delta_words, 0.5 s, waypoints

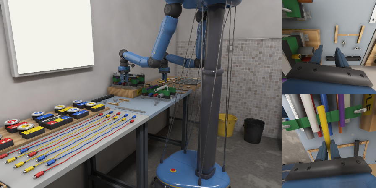R 213 326 1884, 0 100 1, -86 0 52, 15. L -141 295 1702, 0 100 0, -66 0 -75, 42. Base. Camera 456, 0 23 97, 100 1 0

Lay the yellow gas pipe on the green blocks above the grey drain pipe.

R left 1 down 3 near 123 tipaway 0 close 15 L right 0 B500500500
